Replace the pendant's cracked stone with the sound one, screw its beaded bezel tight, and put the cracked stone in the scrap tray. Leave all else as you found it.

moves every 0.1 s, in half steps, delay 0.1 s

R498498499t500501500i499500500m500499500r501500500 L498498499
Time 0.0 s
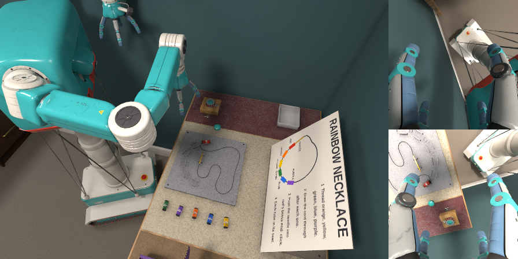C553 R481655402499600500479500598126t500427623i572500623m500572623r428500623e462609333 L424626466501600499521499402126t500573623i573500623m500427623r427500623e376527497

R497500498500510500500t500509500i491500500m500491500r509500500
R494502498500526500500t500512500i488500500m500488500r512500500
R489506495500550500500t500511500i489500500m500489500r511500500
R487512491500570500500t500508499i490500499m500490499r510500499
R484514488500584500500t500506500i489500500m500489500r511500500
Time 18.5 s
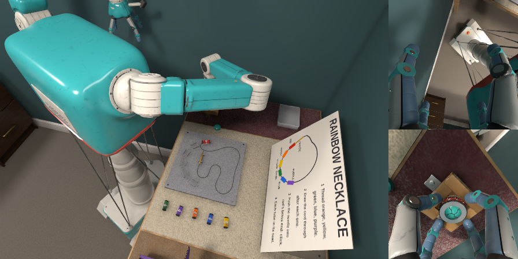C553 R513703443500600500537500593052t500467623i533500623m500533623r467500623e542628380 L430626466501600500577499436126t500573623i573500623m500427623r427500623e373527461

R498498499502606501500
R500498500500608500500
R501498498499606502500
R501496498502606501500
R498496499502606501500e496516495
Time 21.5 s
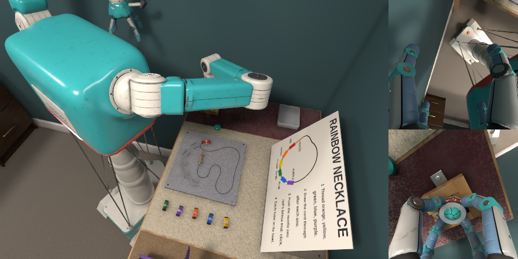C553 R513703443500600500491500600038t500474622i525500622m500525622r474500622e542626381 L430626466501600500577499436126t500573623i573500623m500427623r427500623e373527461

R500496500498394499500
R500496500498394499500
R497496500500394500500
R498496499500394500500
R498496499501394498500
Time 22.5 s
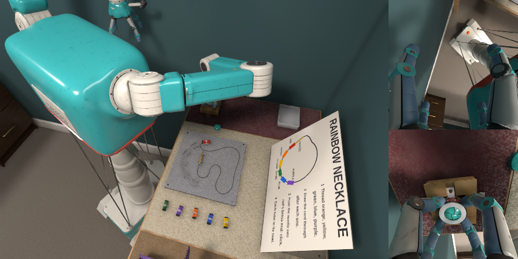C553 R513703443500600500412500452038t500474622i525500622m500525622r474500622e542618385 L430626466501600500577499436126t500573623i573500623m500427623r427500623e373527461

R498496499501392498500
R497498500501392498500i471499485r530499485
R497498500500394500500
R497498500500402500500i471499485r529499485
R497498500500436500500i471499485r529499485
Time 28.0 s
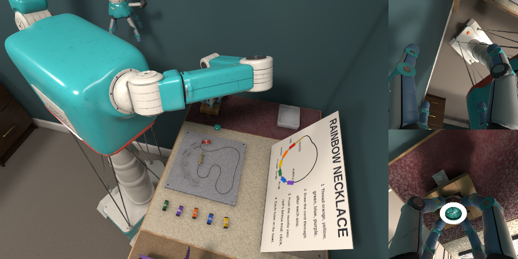C553 R513702443500600500511500401037t500475622i526500622m500525622r475500622e542614386 L430626466501600500577499436126t500573623i573500623m500427623r427500623e373527461

R498478499
R498468499
R500468500
R501474498
R500484497
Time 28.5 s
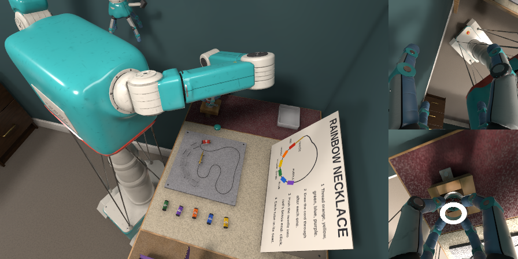C553 R512697443500600500520500402037t500475622i526500622m500525622r475500622e542611385 L430626466501600500577499436126t500573623i573500623m500427623r427500623e373527461

hold
hold
hold
R508498499500516500500t500517492i475500488m500475487r525500487
R519498494500534500500t500514494i479500491m500478490r522500490
R531498491500554500500t500512495i481500492m500481492r519500492e506496482
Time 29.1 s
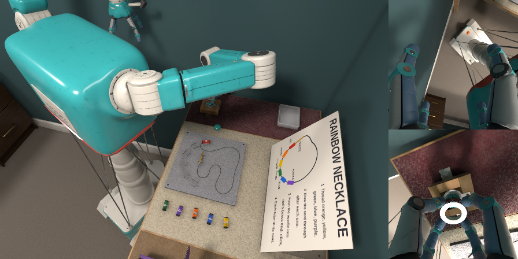C553 R513695443500600500515500401038t500474622i526500622m500525622r475500622e543610384 L430626466501600500577499436126t500573623i573500623m500427623r427500623e373527461

R541500488500570500500t500511496i483500493m500483493r517500493e507496478
R547498487500582500500t500510496i485500494m500484494r516500494e507498473
R551500485500586500500m500485494r515500494e508500469
R551500485500588500500t500509497i486500495m500486495r514500495e507502470
R549500487500588500500i487500495m500487495e505502476
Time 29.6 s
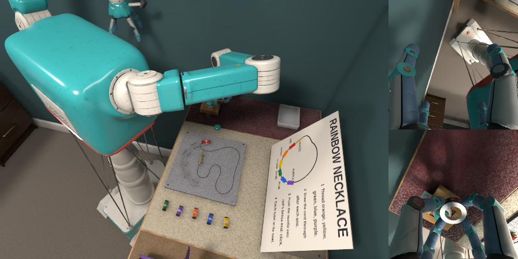C553 R524696440500600500452500413039t500474622i526500622m500526623r474500623e544610378 L430626466501600500577499436126t500573623i573500623m500427623r427500623e373527461

R548502485500586500500r513500495e504504478
R544508487500586500500t500509497i488499496e503506482
R529524491500588500500e501514491
R514540495500586500500e499526502
R504544498500576500500e497530508
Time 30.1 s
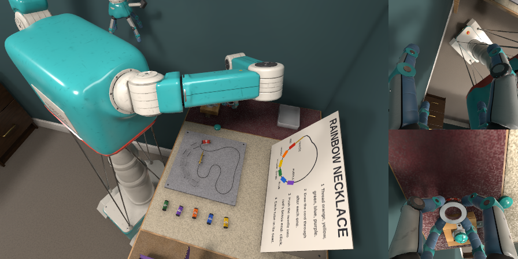C553 R536699437500600499403500476039t500473623i527500622m500526623r474500623e545612373 L430626466501600500577499436126t500573623i573500623m500427623r427500623e373528461

R503540500501564498500
R498534499501538498500t500508497i488499496m500488496r512499495
R498522499502516501500
R498510499502506501500
hold
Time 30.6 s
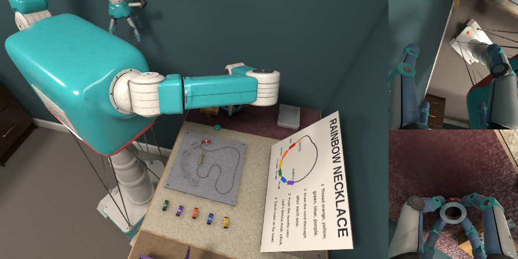C553 R537709437500600500403500522039t500473623i527500623m500526623r474500623e545618375 L430626466501600500577499436126t500573623i573500623m500427623r427500623e373527461

hold
hold
Rt500504499i494500498m500494498r506500498
R500496500500502500500t500501500i499500500m500499500r501500500
Rt500498500i501500500m500501500r499500500
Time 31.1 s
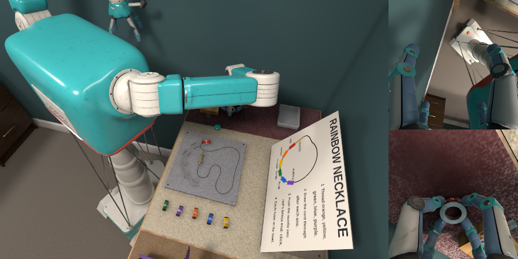C553 R537710437500600500403500523040t500473623i527500623m500526623r474500623e545619374 L430626466501600500577499436126t500573623i573500623m500427623r427500623e373527461

R498494499500502500500t500497500i503500500m500503500r497500500
R498478499500504500500t500496500i504500500m500504500r496500500
R498462499500512500500
R498456499500538500500m500504500r496500500
R498456499500566500500t500499500i502500500
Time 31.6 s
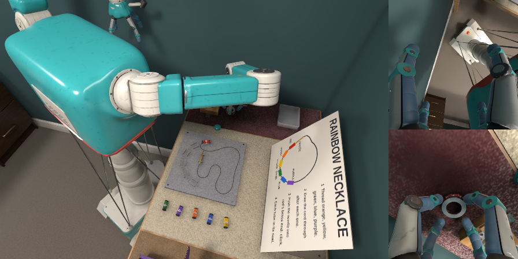C553 R537706437500600500404500528048t500469623i531500623m500530623r470500623e545616374 L430626466501600500577499436126t500573623i573500623m500427623r427500623e373527461

R498456499500582500500t500499500e502476497
R494458501500586500500t500499500
R482470504499588502500t500499500
R470482508500590503500
R461492509502590501500
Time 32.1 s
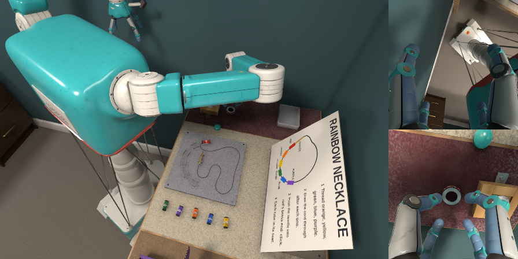C553 R535696437500600500447500585052t500467623i533500623m500533623r467500623e546611372 L430626466501600500577499436126t500573623i573500623m500427623r427500623e373528461

R457498511500588500500
R455498511500588500500e495504524
R455498511500590500500
R455498511502590501500
R456498510502590501500
